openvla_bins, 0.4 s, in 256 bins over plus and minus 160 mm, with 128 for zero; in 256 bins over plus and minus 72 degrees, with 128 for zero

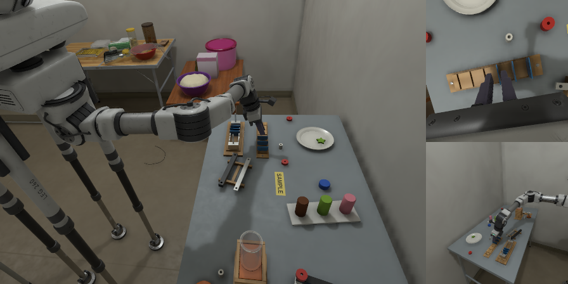R 205 -50 1065, 41 72 56, -13 65 -75, 16. Base. Camera 736, -9 -75 -65

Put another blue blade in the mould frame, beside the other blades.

129 142 139 128 127 127 38 128 128 128
